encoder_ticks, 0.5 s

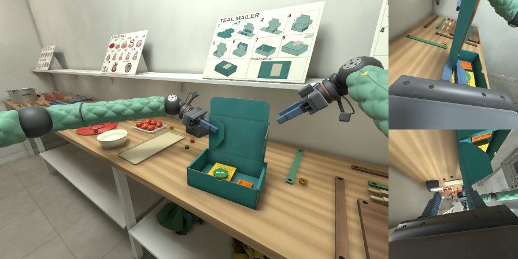R joints 81 43 -59 63 -62 89 -66, 972 -331 1038, 1 76 -65, -100 1 0, 61. L joints 84 26 -83 76 -37 46 -67, 929 -111 973, -2 -94 -34, -100 3 0, 8. Torso joints 540. Base. Camera 354 -344 1229, 80 46 -39, 48 -88 -3
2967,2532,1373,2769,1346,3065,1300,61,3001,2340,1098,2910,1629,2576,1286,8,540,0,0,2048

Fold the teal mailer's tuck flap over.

3143,2398,1187,2762,1086,3199,1427,61,3001,2338,1095,2910,1626,2572,1289,4,539,0,0,2048
